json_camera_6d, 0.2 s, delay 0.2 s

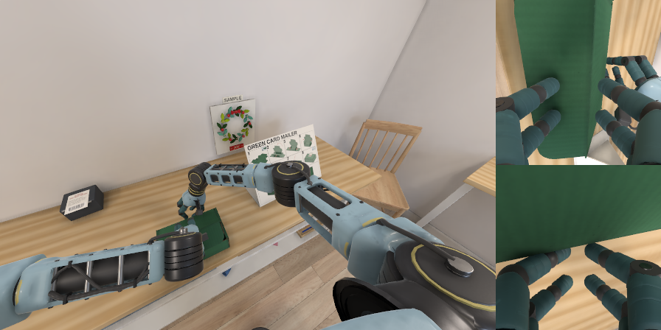R -242 195 683, -39 74 55, -83 -2 -56, 12, tips 18 -15 132, 19 14 131, -19 14 131, -19 -14 131. L -176 225 506, -27 28 92, -36 -92 17, 36, tips 19 26 131, 19 -26 131, -19 -27 131, -19 26 131. Base. Camera 1461, 0 -77 -64
{"right": {"position": [-0.242, 0.195, 0.683], "rotation": [0.403, 0.671, -0.623, -0.829, -0.020, -0.558], "gripper": 0.012, "thumb": [0.018, -0.015, 0.132], "index": [0.019, 0.014, 0.131], "middle": [-0.019, 0.014, 0.131], "ring": [-0.019, -0.014, 0.131]}, "left": {"position": [-0.176, 0.225, 0.506], "rotation": [-0.892, 0.288, -0.348, -0.363, -0.916, 0.171], "gripper": 0.036, "thumb": [0.019, 0.026, 0.131], "index": [0.019, -0.026, 0.131], "middle": [-0.019, -0.027, 0.131], "ring": [-0.019, 0.026, 0.131]}, "base": [0.000, 0.000, 0.000]}

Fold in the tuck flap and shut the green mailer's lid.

{"right": {"position": [-0.242, 0.196, 0.683], "rotation": [0.401, 0.670, -0.624, -0.830, -0.021, -0.557], "gripper": 0.012, "thumb": [0.018, -0.014, 0.132], "index": [0.019, 0.014, 0.131], "middle": [-0.019, 0.014, 0.131], "ring": [-0.019, -0.014, 0.131]}, "left": {"position": [-0.182, 0.233, 0.528], "rotation": [-0.892, 0.288, -0.347, -0.313, -0.950, 0.015], "gripper": 0.037, "thumb": [0.019, 0.026, 0.131], "index": [0.019, -0.027, 0.131], "middle": [-0.019, -0.025, 0.131], "ring": [-0.019, 0.026, 0.131]}, "base": [0.000, 0.000, 0.000]}
